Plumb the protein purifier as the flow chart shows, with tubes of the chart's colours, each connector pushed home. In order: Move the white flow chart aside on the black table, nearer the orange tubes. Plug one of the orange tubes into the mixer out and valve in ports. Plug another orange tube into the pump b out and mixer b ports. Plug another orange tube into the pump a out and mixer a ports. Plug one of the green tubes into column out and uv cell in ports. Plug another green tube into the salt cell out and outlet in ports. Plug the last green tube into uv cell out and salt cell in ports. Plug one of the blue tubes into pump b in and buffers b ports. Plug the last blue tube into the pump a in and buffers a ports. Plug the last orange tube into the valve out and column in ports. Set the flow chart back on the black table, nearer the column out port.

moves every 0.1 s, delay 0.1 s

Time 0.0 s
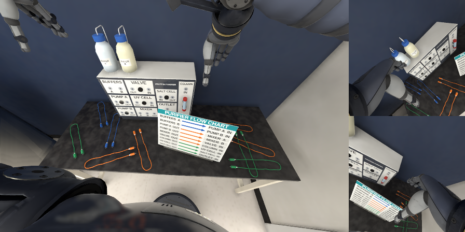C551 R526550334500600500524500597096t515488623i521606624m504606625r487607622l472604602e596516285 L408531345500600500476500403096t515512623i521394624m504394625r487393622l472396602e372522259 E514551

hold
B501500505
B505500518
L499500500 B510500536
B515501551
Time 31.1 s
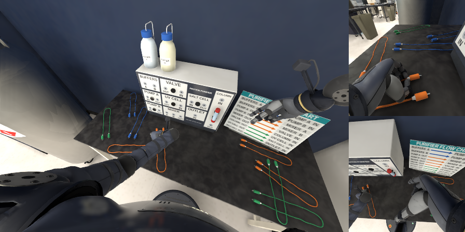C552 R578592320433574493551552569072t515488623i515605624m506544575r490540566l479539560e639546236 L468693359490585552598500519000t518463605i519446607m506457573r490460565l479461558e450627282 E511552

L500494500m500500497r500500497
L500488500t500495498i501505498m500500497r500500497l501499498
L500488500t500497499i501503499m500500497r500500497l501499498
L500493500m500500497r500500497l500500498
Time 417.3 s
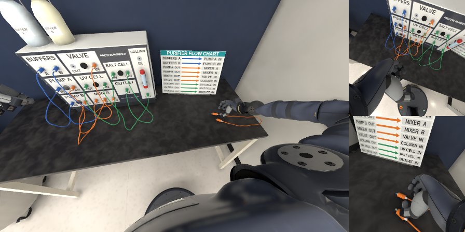C552 R573647373449586503504500600021t516522607i517572607m506543574r490540566l479539559e626557292 L408557303567574507564448443021t517478607i517428608m506456574r490460566l479461559e366557226 E478552

Re474456543
Re474456543
Re474456543
Re474456543
R500500500500500500500
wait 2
R499500500
R497500500
R494499500500499500500
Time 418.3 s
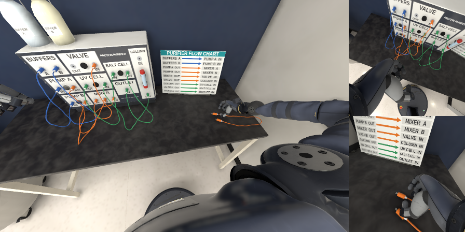C552 R573647373449586502504500600021t516522607i517572607m506543574r490540566l479539559e626557292 L408557303567574507564448443021t517478607i517428608m506456574r490460566l479461559e366557226 E478552

R492499500500498500500
R490499500500498501500
R487500500499498501500
R485500500499498501500
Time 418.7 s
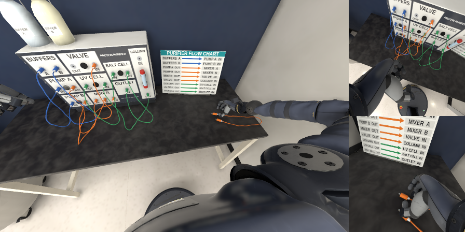C552 R569647373448586501502500600021t516522607i517572607m506543574r490540566l479539559e625558293 L408557303567574507564448443021t517478607i517428608m506456574r490460566l479461559e366557226 E478552

R485500500499498501500
R485500500499498501500
R485500500500498502500
R485500499500498502500
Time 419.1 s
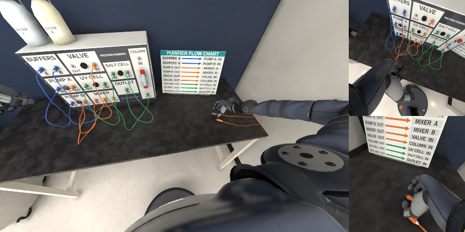C552 R563647373447585498499502600021t516522607i517572607m506543574r490540566l479539559e624560295 L408557303567574507564448443021t517478607i517428608m506456574r490460566l479461559e366557226 E478552

R487500499499499502500
R489500499
R492500499499501501500
R495500498500502502500
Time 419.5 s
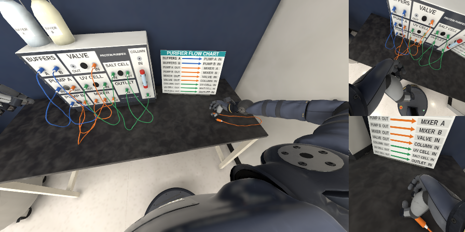C552 R558647373445583497497502600021t516522607i517572607m506543574r490540566l479539559e623561297 L408557303567574507564448443021t517478607i517428608m506456574r490460566l479461559e366557226 E478552

R498500499500502502500
R502499499500503501500
R506499500500504500500
R509498500500505500500
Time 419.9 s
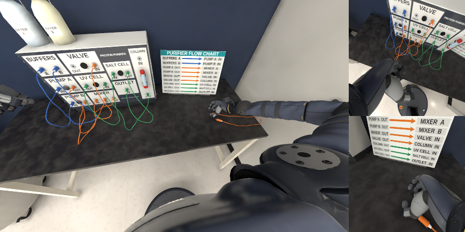C552 R557646372443582498501503600021t516522607i517572607m506543574r490540566l479539559e624561296 L408557303567574507564448443021t517478607i517428608m506456574r490460566l479461559e366557226 E478552

R512498501500505499500
R515498501501505499500
R516497501501506499500
R516497500500506499500
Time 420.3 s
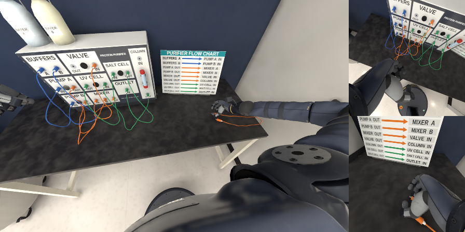C552 R563646373444583503509502600021t516522607i517572607m506543574r490540566l479539559e625559293 L408557303567574507564448443021t517478607i517428608m506456574r490460566l479461559e366557226 E478552

R516496500501505498500e503493494
R516497500501504498500e502493495
R514497501501504499500e506508485
R512497501500503499500e503498494 Le500500500
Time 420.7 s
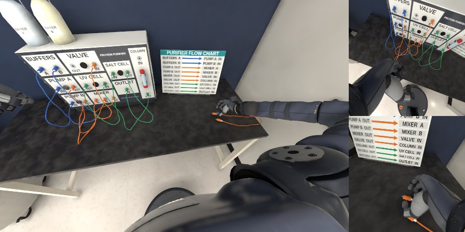C552 R570644373447584508516501599021t516522607i517572607m506543574r490540566l479539559e626557292 L408556303567574507564448443021t517478607i517428608m506456574r490460566l479461559e366557226 E478551

R510493500500504499500
R511494500
R508502498
hold
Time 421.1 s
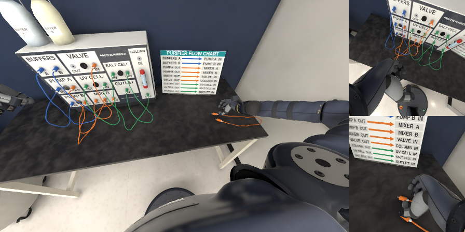C552 R572643374448585509518500598021t516522607i517572607m506543574r490540566l479539559e627556290 L408557303567574507564448443021t517478607i517428608m506456574r490460566l479461559e366557226 E478552

hold
hold
R500500499500500500500
hold
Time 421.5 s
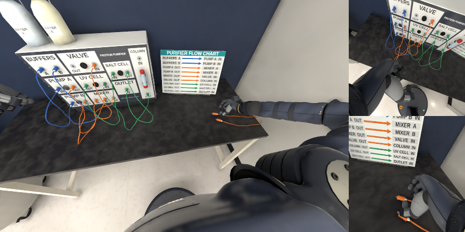C552 R573643374448585510519500598021t516522607i517572607m506543574r490540566l479539559e627556289 L408556303567574507564448443021t517478607i517428608m506456574r490460566l479461559e366557226 E478552

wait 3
R500500500
hold
R501500499
hold
hold
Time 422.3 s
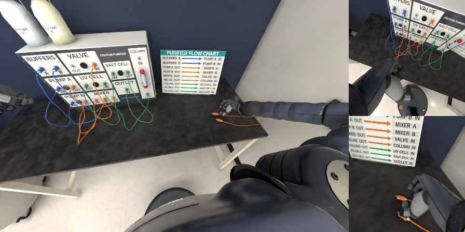C552 R573643373448585510519500598021t516522607i517572607m506543574r490540566l479539559e627556289 L408556303567574507564448443021t517478607i517428608m506456574r490460566l479461559e366557226 E478552

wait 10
Re499498502
hold
R500500500
hold
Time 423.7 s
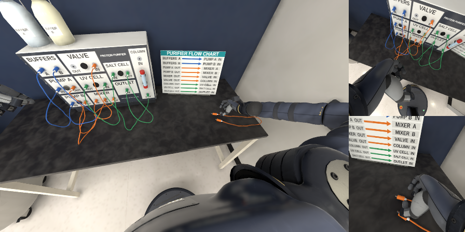C552 R573644373448585510519500598021t516522607i517572607m506543574r490540566l479539559e627556289 L408557303567574507564448443021t517478607i517428608m506456574r490460566l479461559e366557226 E478551

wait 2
Re501501500
Re501500500
R500500500e500500500
Re500500500
